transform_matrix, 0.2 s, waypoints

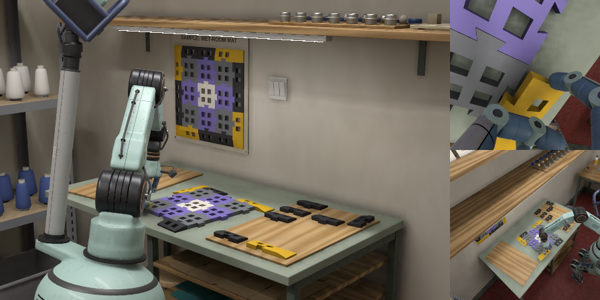R 359 377 42, -18 2 -98, -98 12 18, 54, tips 0 29 103, 34 18 147, -34 17 148. Base. Camera -1079 -1336 749, 71 66 -23, 68 -73 0
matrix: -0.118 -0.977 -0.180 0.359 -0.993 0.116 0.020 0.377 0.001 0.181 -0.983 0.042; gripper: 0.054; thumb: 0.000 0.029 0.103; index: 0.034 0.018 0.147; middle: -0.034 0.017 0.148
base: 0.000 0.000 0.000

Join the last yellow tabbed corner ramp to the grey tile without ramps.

matrix: -0.117 -0.977 -0.180 0.357 -0.993 0.115 0.024 0.376 -0.003 0.182 -0.983 0.034; gripper: 0.039; thumb: 0.000 0.028 0.101; index: 0.014 0.016 0.142; middle: -0.012 0.014 0.142
